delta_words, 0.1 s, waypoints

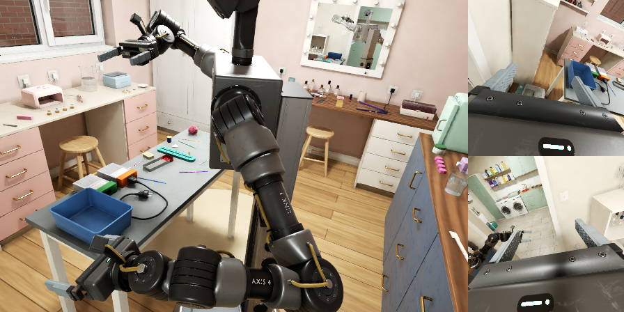R -322 177 882, -40 18 -90, -91 7 42, 110. L -279 497 434, -87 31 38, 37 -9 93, 110. Base. Camera 811, 4 46 88, 100 -8 0

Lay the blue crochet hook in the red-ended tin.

R left 29 down 28 away 17 tipaway 0 close 40 L right 0 tipnear 1 B500500500
